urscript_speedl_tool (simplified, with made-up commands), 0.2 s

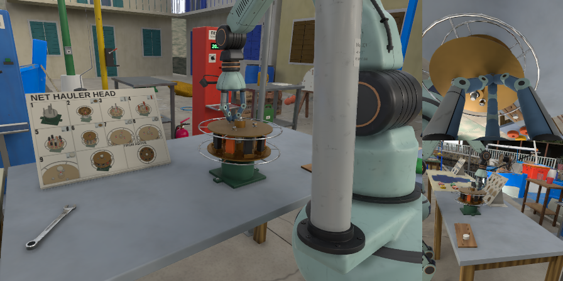R 71 207 885, 4 100 -6, 61 2 79, 0, tips 0 -7 144, 6 5 144, -8 4 145. Base. Camera 403, 1 31 95, 100 -2 0

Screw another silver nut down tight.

speedl(in_tool([-0.002, 0.000, 0.001, 0.00, 0.00, 1.93]), a=5)
rq_move(255)
set_thumb([0.000, 0.005, -0.003])
set_index([-0.007, -0.005, -0.005])
set_middle([0.008, -0.005, -0.005])
set_base([0.000, 0.000, 0.00])
